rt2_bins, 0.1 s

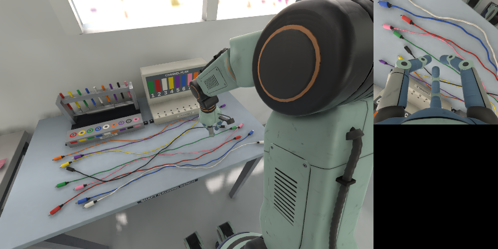R 409 -117 117, 0 -26 -96, 3 96 -26, 20, tips 0 -19 147, 16 9 147, -15 9 147. Base. Camera 47 177 631, 62 -29 -73, -42 -91 0

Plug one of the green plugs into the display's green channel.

0 128 128 128 128 128 128 219 128 128 128 128 128 128 128 128 128 134 116 128
